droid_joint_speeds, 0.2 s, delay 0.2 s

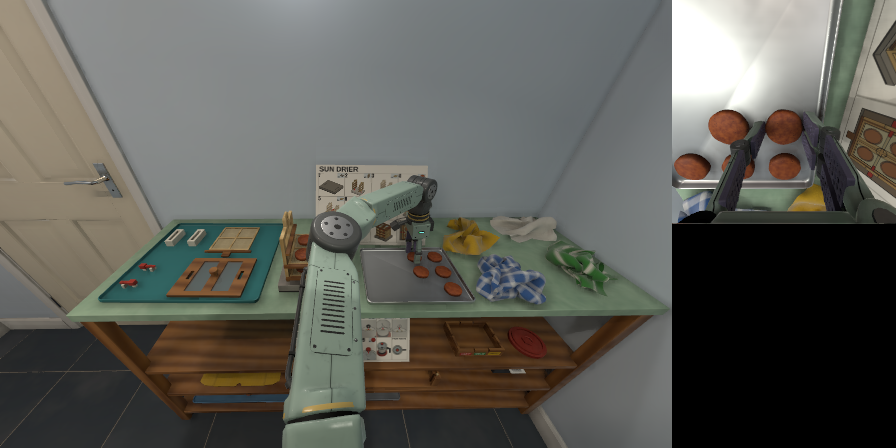R joints -5 102 101 57 70 83 -139, 836 -288 29, 0 -12 -99, 100 -2 0, 47. Torso joints 612. Base. Camera 245 -2 542, 84 -2 -55, -2 -100 0

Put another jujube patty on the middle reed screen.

[-0.20, 0.23, -0.13, 0.16, -0.12, 0.18, 0.01, 0.63, 0.000, 0.000, 0.000, 0.00]
